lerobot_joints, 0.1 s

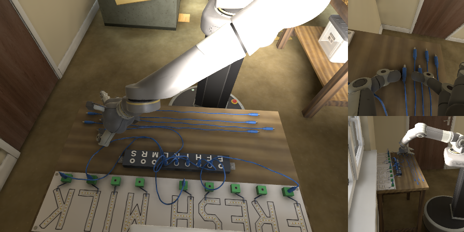R joints -26 70 -55 100 26 23 126, 617 -312 28, 8 -64 -77, -94 -30 15, 23, tips 0 -24 158, 30 125 157, 0 22 160, -30 124 157. Torso joints 767. Base. Camera 892 53 645, -54 -19 -82, -35 94 2
{"j1.pos": -25.7, "j2.pos": 70.0, "j3.pos": -54.8, "j4.pos": 99.9, "j5.pos": 26.0, "j6.pos": 23.3, "j7.pos": 125.6, "grip.pos": 15, "thumb_x.pos": 0.0, "thumb_y.pos": -24.0, "thumb_z.pos": 157.5, "index_x.pos": 30.3, "index_y.pos": 124.7, "index_z.pos": 157.0, "middle_x.pos": 0.0, "middle_y.pos": 21.9, "middle_z.pos": 159.8, "ring_x.pos": -30.3, "ring_y.pos": 124.3, "ring_z.pos": 157.4, "t1.pos": 767.0, "forward.pos": 0.0, "left.pos": 0.0, "turn_left.pos": 0.0}

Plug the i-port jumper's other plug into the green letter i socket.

{"j1.pos": -25.5, "j2.pos": 70.4, "j3.pos": -54.5, "j4.pos": 99.7, "j5.pos": 26.3, "j6.pos": 23.1, "j7.pos": 125.7, "grip.pos": 12, "thumb_x.pos": 0.0, "thumb_y.pos": -20.0, "thumb_z.pos": 157.5, "index_x.pos": 30.3, "index_y.pos": 125.1, "index_z.pos": 157.0, "middle_x.pos": 0.0, "middle_y.pos": 17.9, "middle_z.pos": 159.8, "ring_x.pos": -30.3, "ring_y.pos": 125.2, "ring_z.pos": 156.8, "t1.pos": 767.0, "forward.pos": 0.0, "left.pos": 0.0, "turn_left.pos": 0.0}
